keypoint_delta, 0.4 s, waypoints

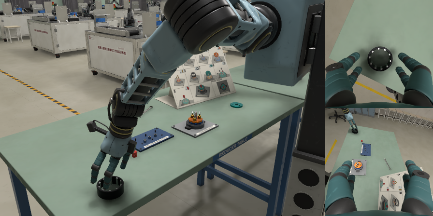R 187 180 1285, -69 58 -43, -64 -21 74, 112, tips 19 -66 131, 19 66 131, -19 66 131, -19 -66 131. L -147 456 675, -29 95 10, 33 0 94, 82, tips 18 50 131, 19 -49 131, -19 -49 131, -19 49 131. Base. Camera 525, 0 37 93, 100 1 0

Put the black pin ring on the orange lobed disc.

R500500500500500500500500500r500500500 L500548505501499504498499496i500500500m500500500r500500500 B500500500
